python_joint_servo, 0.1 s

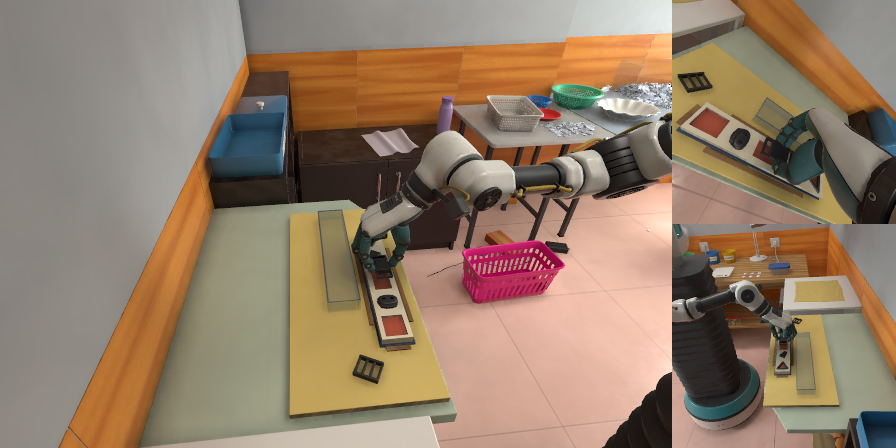R joints 1 41 102 29 -65 21, 458 -446 916, 0 0 -100, 98 -20 0, 25, tips 14 25 124, 23 65 125, 6 66 125, -10 43 56, -22 42 51. Torso joints 426. Base. Camera 667 31 1371, -21 -79 -58, -96 27 -2
arm.servo_j([0.017, 0.715, 1.781, 0.500, -1.134, 0.370])
arm.gripper.move(0.025)
arm.move_thumb(0.014, 0.025, 0.124)
arm.move_index(0.023, 0.065, 0.125)
arm.move_middle(0.006, 0.066, 0.125)
arm.move_ring(-0.010, 0.043, 0.056)
arm.move_little(-0.022, 0.042, 0.051)
torso.move(0.426)
base.move(0.000, 0.000, 0.000)

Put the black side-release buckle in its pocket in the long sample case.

arm.servo_j([0.021, 0.704, 1.771, 0.493, -1.131, 0.361])
arm.gripper.move(0.011)
arm.move_thumb(0.016, 0.037, 0.122)
arm.move_index(0.023, 0.059, 0.124)
arm.move_middle(0.006, 0.061, 0.123)
arm.move_ring(-0.010, 0.044, 0.055)
arm.move_little(-0.021, 0.041, 0.051)
